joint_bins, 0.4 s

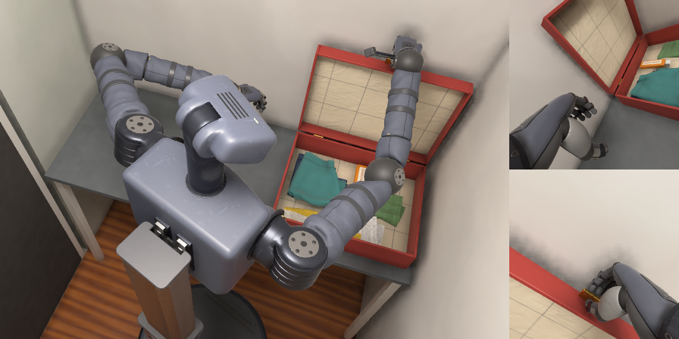R joints 80 9 -45 47 45 -54 6, 817 -75 491, 34 12 -93, 87 34 36, 16, tips 15 33 124, 21 63 126, 4 63 125, -13 64 122, -28 66 109. L joints 74 63 -95 119 37 -50 61, 521 223 272, 8 -2 -100, -97 24 -9, 58, tips 15 -10 125, 21 -83 125, 4 -83 125, -13 -84 122, -28 -85 109. Torso joints 878. Base. Camera -324 -343 1484, 47 29 -83, 61 -79 7

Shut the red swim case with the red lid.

140 120 128 107 138 109 117 60 127 126 128 128 128 128 128 128 128 128 128 128 128 128 128 128 128 128 127 128 128 128 155 128 128 128 128 128 128 128 128 128 128 128 128 128 128 128 128 128 128 128
